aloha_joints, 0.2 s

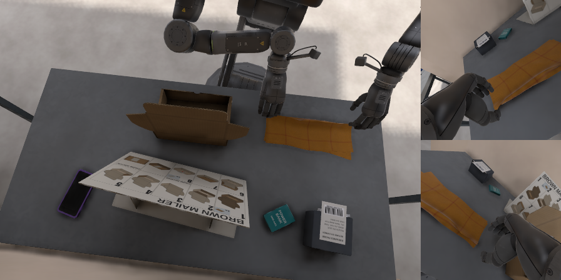R joints 52 5 -86 112 15 -98 79, 332 110 867, 2 1 -100, 97 25 2, 52, tips 15 14 124, 21 80 125, 4 80 125, -13 81 122, -28 84 110. L joints -50 54 29 135 36 -54 39, 276 389 858, 2 -6 -100, -99 -15 -1, 45, tips 15 -16 124, 21 -76 126, 4 -77 125, -13 -77 122, -28 -79 109. Torso joints 325. Base. Camera 760 20 1655, -29 -9 -95, -32 95 1
[-0.879, 0.945, 0.508, 2.363, 0.621, -0.946, 0.677, 0.47, 0.015, -0.016, 0.124, 0.021, -0.076, 0.126, 0.004, -0.077, 0.125, -0.013, -0.077, 0.122, -0.028, -0.079, 0.109, 0.912, 0.088, -1.500, 1.950, 0.257, -1.703, 1.380, 0.54, 0.015, 0.014, 0.124, 0.021, 0.080, 0.125, 0.004, 0.080, 0.125, -0.013, 0.081, 0.122, -0.028, 0.084, 0.110, 0.325, 0.000, 0.000, 0.000]

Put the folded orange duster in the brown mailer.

[-0.849, 1.035, 0.525, 2.263, 0.931, -0.880, 0.495, 0.46, 0.015, -0.016, 0.124, 0.021, -0.076, 0.126, 0.004, -0.076, 0.125, -0.013, -0.077, 0.122, -0.027, -0.079, 0.109, 0.957, 0.296, -1.406, 2.071, 0.435, -1.608, 1.248, 0.84, 0.015, -0.003, 0.124, 0.021, 0.097, 0.125, 0.004, 0.096, 0.125, -0.013, 0.097, 0.122, -0.027, 0.095, 0.107, 0.325, 0.000, 0.000, 0.000]
